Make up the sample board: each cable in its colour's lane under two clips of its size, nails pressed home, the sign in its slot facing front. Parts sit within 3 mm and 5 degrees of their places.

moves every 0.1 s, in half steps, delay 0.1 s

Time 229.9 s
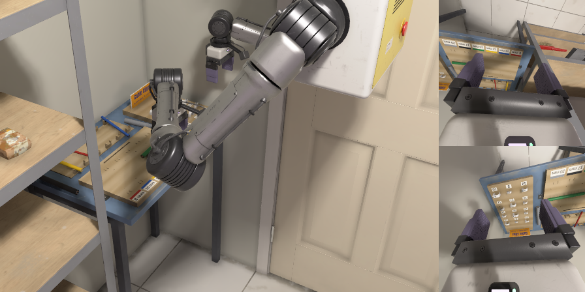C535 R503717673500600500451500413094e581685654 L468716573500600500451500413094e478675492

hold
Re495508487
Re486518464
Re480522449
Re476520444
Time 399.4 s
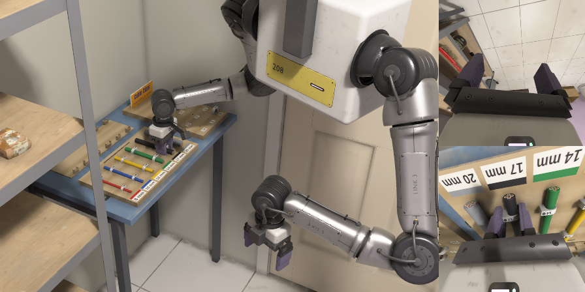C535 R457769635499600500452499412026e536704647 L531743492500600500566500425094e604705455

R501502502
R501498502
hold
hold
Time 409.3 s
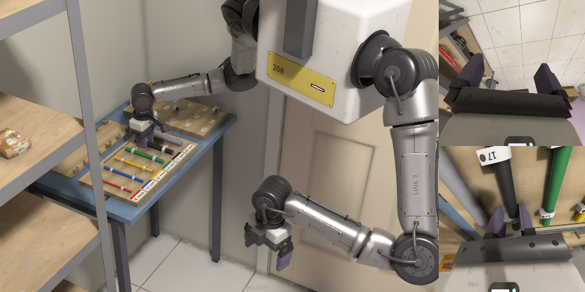C535 R440769645500600500452500412031e519703652 L531743492500600500566500425094e604706455

R500500500500500500500
R499500498
R500490500
R501478502500500500504
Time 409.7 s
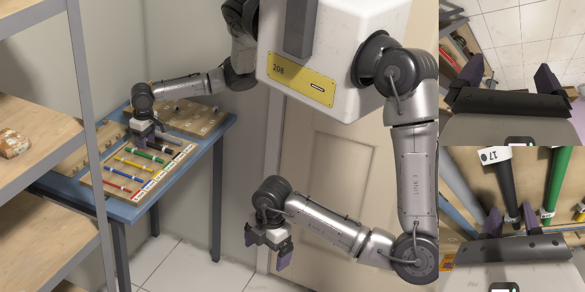C535 R440768645500600500452500412040e519703652 L531743492500600500566500425094e604706455

R511468510
R524464521
R546474543
R564488558
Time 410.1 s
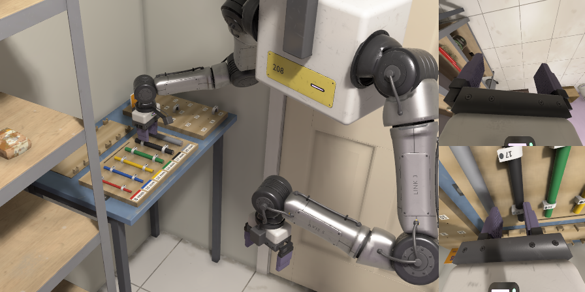C535 R443762648500600500452500412041e522700655 L531743492500600500566500425094e604706455

R576496569
R579498572
R580500573
R579500572
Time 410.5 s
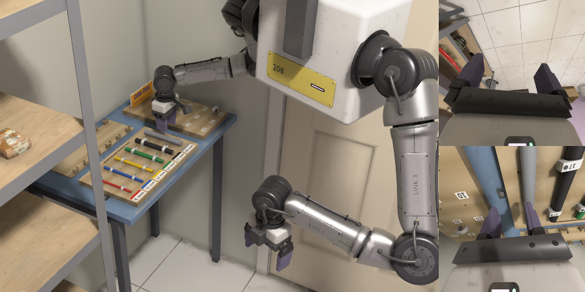C535 R459760662500600500452500412044e536694660 L531743492500600500566500425094e604706455

R579500572
R579502572
R579502574e553480492
R578500573e550496478
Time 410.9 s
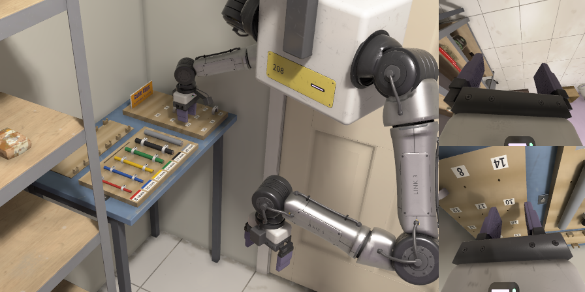C535 R476761678500600500452500412044e550686662 L531743492500600500566500425094e604706455

R578500570e545506469
R578500570e536510467
R568502560e525512471
R553506547e515504486
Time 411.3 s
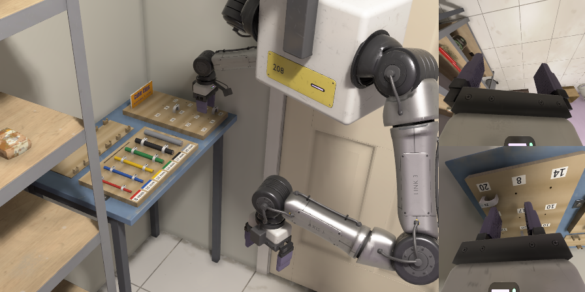C535 R493761693499600500452500412044e559686656 L531743492500600500566500425094e604705455

R531520528
R514532515
R502536503
R499528498
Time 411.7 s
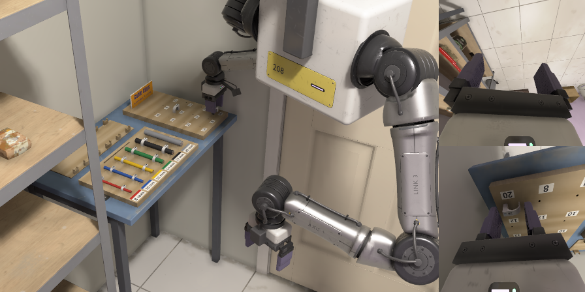C535 R499765698499600500452500412044e560688654 L531743492500600500566500425094e604706455

R499516498
R500506500
hold
hold
R500500500499500498460
